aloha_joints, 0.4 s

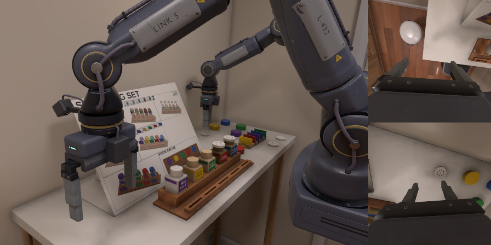R joints 5 54 5 70 -27 59 -4, 595 -230 76, 0 0 -100, 29 -96 -1, 60. L joints 8 28 -42 87 4 57 -46, 398 515 158, 0 0 -100, 0 -100 0, 110. Torso joints 579. Base. Camera 59 808 427, 51 -81 -29, -84 -54 3
[0.148, 0.483, -0.725, 1.526, 0.078, 0.990, -0.808, 1.00, 0.082, 0.936, 0.079, 1.214, -0.480, 1.033, -0.074, 0.55, 0.579, 0.000, 0.000, 0.000]

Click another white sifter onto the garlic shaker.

[0.148, 0.482, -0.725, 1.527, 0.078, 0.990, -0.809, 1.00, 0.145, 1.033, 0.075, 1.076, -0.478, 1.043, -0.157, 0.55, 0.579, 0.000, 0.000, 0.000]
